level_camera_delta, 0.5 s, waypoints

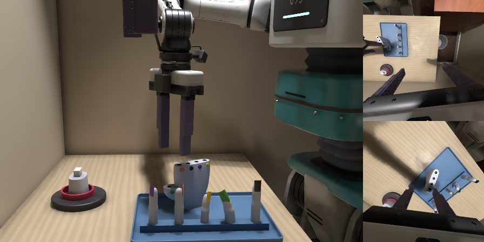R -15 211 772, -2 100 0, 65 1 -76, 63. L -52 -26 450, 0 100 0, 22 0 -97, 128. Base. Camera 351, 0 20 98, 100 -1 0

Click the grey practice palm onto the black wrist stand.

R540511495500518499495 L500500500 B500500500
